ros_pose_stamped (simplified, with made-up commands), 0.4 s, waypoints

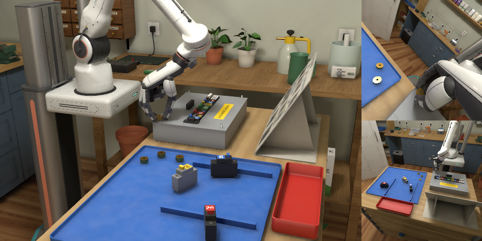R 413 -167 95, 0 1 -100, -95 -32 0, 16, tips 21 46 176, 34 83 178, 9 84 177, -14 58 82, -31 59 74. Base. Camera 953 -1416 599, -32 88 -36, 94 34 -2
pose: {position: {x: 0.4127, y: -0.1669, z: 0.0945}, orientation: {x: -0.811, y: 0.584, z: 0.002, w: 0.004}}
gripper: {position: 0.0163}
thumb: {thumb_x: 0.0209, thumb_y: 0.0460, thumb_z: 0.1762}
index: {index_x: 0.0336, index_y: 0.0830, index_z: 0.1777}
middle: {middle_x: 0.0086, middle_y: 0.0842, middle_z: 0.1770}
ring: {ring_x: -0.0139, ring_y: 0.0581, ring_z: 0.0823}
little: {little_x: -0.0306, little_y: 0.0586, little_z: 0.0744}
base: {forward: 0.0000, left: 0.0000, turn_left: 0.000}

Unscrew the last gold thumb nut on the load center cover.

pose: {position: {x: 0.4121, y: -0.1676, z: 0.0944}, orientation: {x: -0.977, y: 0.214, z: 0.002, w: -0.004}}
gripper: {position: 0.0016}
thumb: {thumb_x: 0.0217, thumb_y: 0.0575, thumb_z: 0.1732}
index: {index_x: 0.0326, index_y: 0.0776, index_z: 0.1760}
middle: {middle_x: 0.0087, middle_y: 0.0803, middle_z: 0.1754}
ring: {ring_x: -0.0143, ring_y: 0.0595, ring_z: 0.0799}
little: {little_x: -0.0304, little_y: 0.0593, little_z: 0.0724}
